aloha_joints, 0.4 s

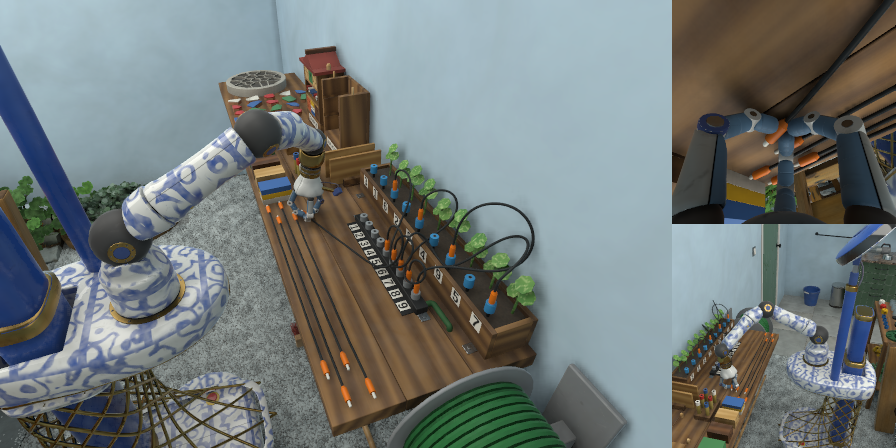R joints -5 60 43 80 144 -64 29, 493 272 4, -17 -3 -98, -89 -42 17, 9, tips 0 -16 132, 9 7 132, -8 7 131. Torso joints 519. Base. Camera 278 -726 750, 24 76 -61, 95 -32 -3
[-0.080, 1.049, 0.757, 1.402, 2.507, -1.122, 0.500, 0.07, 0.000, -0.016, 0.132, 0.009, 0.007, 0.132, -0.008, 0.007, 0.131, 0.519, 0.000, 0.000, 0.000]

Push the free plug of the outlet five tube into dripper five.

[-0.043, 0.948, 0.823, 1.387, 2.550, -1.225, 0.448, 0.12, 0.000, 0.008, 0.113, -0.017, -0.010, 0.101, 0.019, -0.010, 0.100, 0.519, 0.000, 0.000, 0.000]
